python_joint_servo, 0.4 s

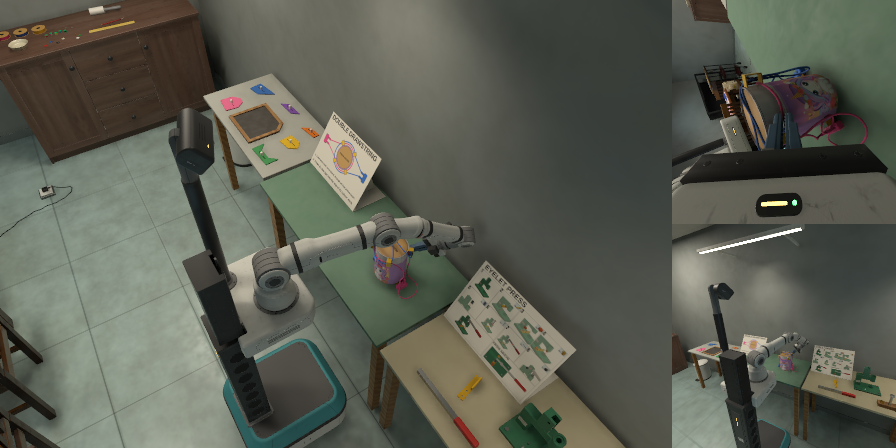R joints 14 77 45 27 107 -62, 645 -49 170, -57 59 -57, 40 -41 -82, 3. Torso joints 611. Base. Camera -224 -936 1718, 33 57 -76, 86 -52 -2
arm.servo_j([0.249, 1.337, 0.777, 0.474, 1.876, -1.081])
arm.gripper.move(0.003)
torso.move(0.611)
base.move(0.000, 0.000, 0.000)

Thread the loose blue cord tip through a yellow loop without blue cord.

arm.servo_j([0.155, 1.087, 1.096, 0.312, 1.400, -1.051])
arm.gripper.move(0.000)
